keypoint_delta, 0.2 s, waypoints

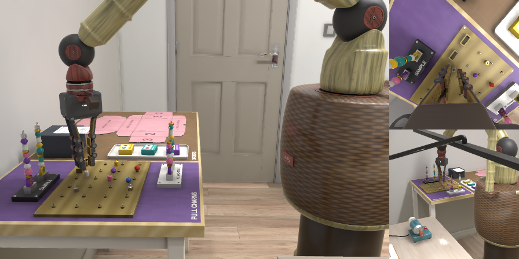R -281 322 834, 0 100 0, 76 0 65, 17. Base. Camera 368, 0 27 96, 100 -1 0

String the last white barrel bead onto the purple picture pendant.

R500502500500500500500499500 B500500500
